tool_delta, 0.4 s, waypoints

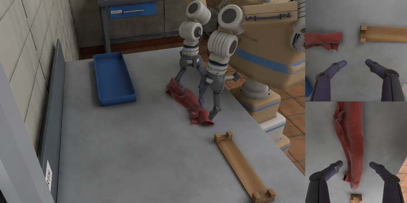R 135 603 986, 3 99 -10, 95 0 30, 66, tips 0 -42 146, 0 42 147. L 160 554 753, -13 99 -4, 29 0 -96, 46, tips 0 32 146, 0 -31 146. Base. Camera 679, -2 56 83, 100 4 0

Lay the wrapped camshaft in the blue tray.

R502500505500500500493t500504500i500495500 L500500500500500500499i500500500
